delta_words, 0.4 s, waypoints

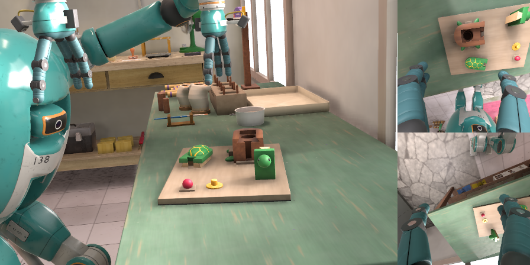R -253 102 870, 0 100 0, 28 0 96, 126, tips 0 -75 146, 12 74 147, -12 74 147. L 32 132 1148, 0 100 0, -28 0 -96, 126, tips 0 75 145, 12 -74 147, -12 -74 147. Base. Camera 1122, -2 23 97, 100 8 0

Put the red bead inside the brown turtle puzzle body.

R right 0 tipaway 0 L right 0 tipaway 0 B543442500
